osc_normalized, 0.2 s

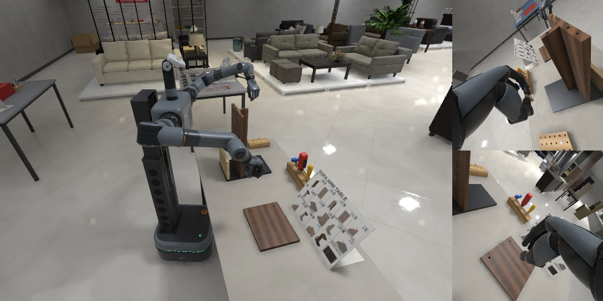R 499 -342 1064, 1 -1 -100, 80 60 0, 10, tips 17 33 123, 25 60 125, 6 60 125, -14 61 121. L 516 332 1186, -1 1 -100, -50 87 1, 0, tips 17 -36 107, 25 -55 109, 6 -44 66, -13 -42 58. Base. Camera 433 -1232 1799, -6 83 -56, 100 6 -1

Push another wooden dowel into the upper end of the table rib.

[0.000, 0.000, 0.000, 0.000, 0.000, 0.000, 0.79, 0.000, 0.000, 0.000, 0.000, 0.000, 0.000, 0.000, 0.000, 0.000, 0.000, 0.000, 0.000, -0.088, -0.132, 0.214, 0.005, 0.006, -0.152, 1.00, 0.000, 0.000, 0.000, 0.000, 0.000, 0.000, 0.000, 0.000, 0.000, 0.000, 0.000, 0.000, 0.000, 0.000, 0.000]
